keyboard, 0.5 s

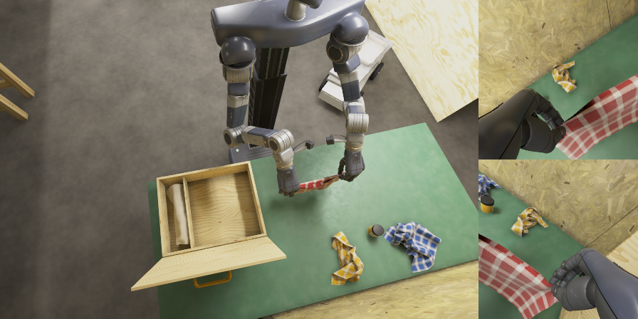R 202 997 300, 9 100 2, 26 -1 -97, 0, tips 15 47 122, 23 57 126, 4 55 125, -12 50 122, -27 52 109. L 413 1000 357, -9 100 -1, -26 -1 97, 0, tips 15 -44 122, 18 -59 125, 4 -57 125, -12 -52 122, -28 -54 109. Base. Camera 2060, 0 92 39, 100 0 0

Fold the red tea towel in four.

R> d19 f9 s32 k2 L> d19 f7 s34 k2 e1
